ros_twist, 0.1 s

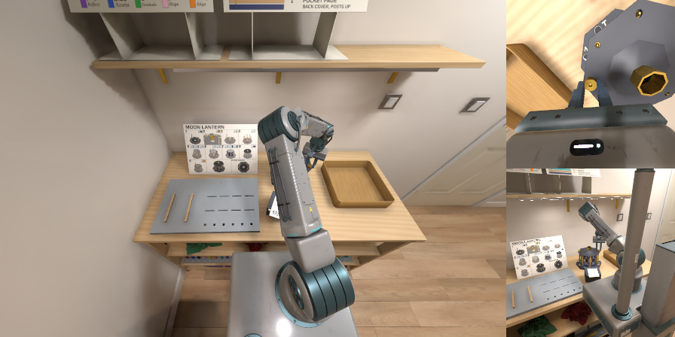R 605 -161 154, 1 -2 -100, 51 86 -1, 22. Base. Head -1 49. Camera 2 149 814, 66 -1 -75, -1 -100 0

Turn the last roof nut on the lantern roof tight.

twist: {linear: {x: 0.000, y: 0.004, z: 0.000}, angular: {x: 0.00, y: 0.00, z: 0.00}}
gripper: {position: 0.040}
cmd_vel: {linear: {x: 0.000, y: 0.000}, angular: {z: 0.00}}
head: {pan: 0.00, tilt: 0.00}
